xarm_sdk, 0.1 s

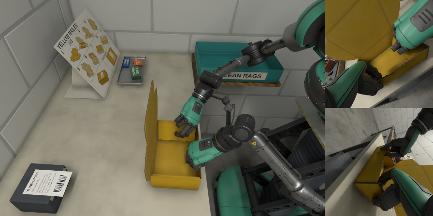R 494 -51 44, 56 0 -83, 7 100 5, 29, tips 14 23 124, 23 67 124, 6 66 124, -10 43 57, -22 41 52. L 433 97 55, -9 0 -100, -100 3 9, 0, tips 14 -40 124, 22 -52 124, 6 -52 125, -10 -43 56, -22 -42 51. Base. Camera 545 483 670, 2 -72 -69, -100 -4 2
right.set_servo_cartesian([493.7, -51.4, 43.6, 176.8, 33.9, 174.1])
right.set_gripper_position(256)
right.move_thumb(13.7, 22.6, 124.1)
right.move_index(23.3, 67.3, 124.4)
right.move_middle(6.1, 65.6, 123.9)
right.move_ring(-10.1, 42.7, 56.8)
right.move_little(-22.1, 41.4, 51.6)
left.set_servo_cartesian([433.3, 97.2, 55.2, 175.1, -0.1, -91.6])
left.set_gripper_position(0)
left.move_thumb(14.4, -40.2, 124.1)
left.move_index(22.4, -51.6, 124.0)
left.move_middle(6.3, -51.6, 124.7)
left.move_ring(-9.9, -43.1, 55.6)
left.move_little(-21.7, -41.7, 50.5)
base.move(0.0, 0.0, 0.0)

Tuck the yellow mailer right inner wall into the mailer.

right.set_servo_cartesian([494.2, -51.5, 36.6, 176.9, 35.9, 174.1])
right.set_gripper_position(47)
right.move_thumb(17.7, 42.6, 119.1)
right.move_index(22.3, 62.3, 123.4)
right.move_middle(6.1, 61.9, 122.9)
right.move_ring(-10.1, 42.5, 58.3)
right.move_little(-20.9, 41.1, 52.2)
left.set_servo_cartesian([432.1, 97.5, 44.0, 174.2, 0.0, -91.6])
left.move_thumb(21.9, -81.8, 98.7)
left.move_index(19.3, -33.7, 114.9)
left.move_middle(4.5, -31.5, 112.5)
left.move_ring(-10.2, -42.5, 55.8)
left.move_little(-21.1, -40.9, 51.1)
base.move(0.0, -0.1, 0.0)
